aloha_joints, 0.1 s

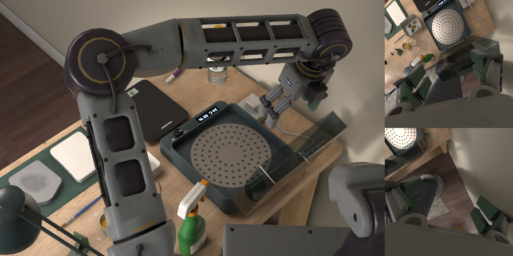R joints 138 56 -114 107 -62 98 -132, 504 -273 1378, 0 0 -100, 0 -100 0, 112. L joints 128 23 -108 105 -68 87 106, 504 15 1311, 14 16 -98, 52 -85 -7, 96. Torso joints 510. Camera -297 175 2197, 64 3 -77, 3 -100 -1
[2.235, 0.406, -1.880, 1.830, -1.182, 1.523, 1.843, 0.86, 2.408, 0.971, -1.992, 1.876, -1.075, 1.719, -2.298, 1.00, 0.510]

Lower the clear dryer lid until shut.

[2.247, 0.289, -1.883, 1.836, -1.200, 1.479, 2.081, 0.86, 2.408, 0.969, -1.991, 1.874, -1.074, 1.719, -2.298, 1.00, 0.509]
